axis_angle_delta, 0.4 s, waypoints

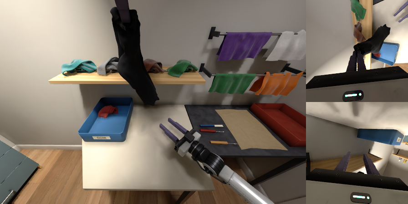R 524 -72 144, 78 63 0, -63 78 -1, 53. L 517 74 595, 76 6 -64, -64 -6 -77, 5. Base. Head 0 38. Camera 157 0 577, 79 0 -61, 0 -100 0

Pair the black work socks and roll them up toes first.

right position: 0.0 0.0 0.0; rotation: 0.75 0.66 -0.02 0.1; gripper: 10.3
left position: 0.7 -1.6 -0.8; rotation: 0.00 0.00 -1.00 12.2; gripper: 0.2
